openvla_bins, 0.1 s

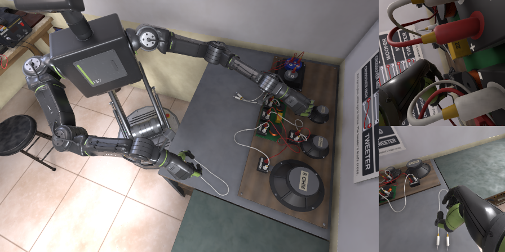R 26 132 705, 54 -7 84, 55 78 -29, 11, tips 18 28 107, 18 65 107, 7 44 74, -10 40 66, -22 39 59. L 527 -85 832, 89 -1 45, -26 -82 50, 0, tips 17 -35 107, 19 -55 108, 7 -44 64, -10 -43 57, -21 -41 52. Base. Camera 807, -9 -46 -88

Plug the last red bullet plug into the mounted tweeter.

128 128 128 128 128 128 30 128 128 128 128 128 128 128 128 128 128 128 128 128 128 128 128 128 128 128 128 128 2 128 128 128 128 128 128 128 128 128 128 128 128 128 128 128 128 128 128
